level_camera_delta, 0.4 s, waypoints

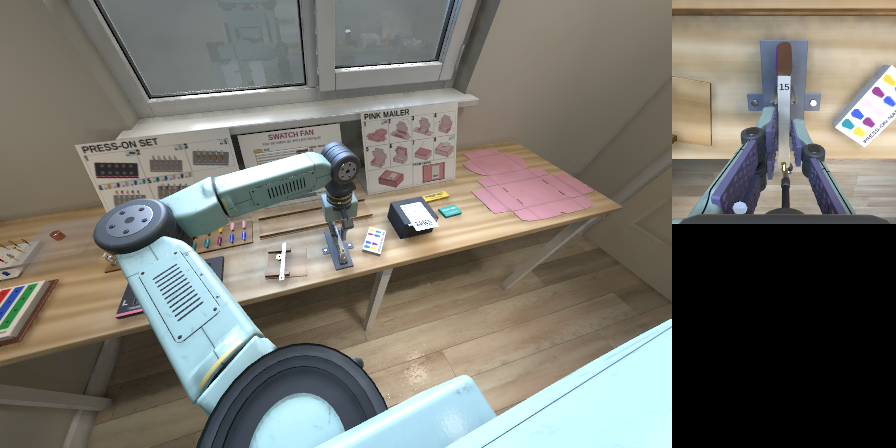R 8 512 420, 0 100 0, 97 0 26, 14. Base. Camera 589, 0 74 67, 100 0 0

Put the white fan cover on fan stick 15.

R474477490500502500511
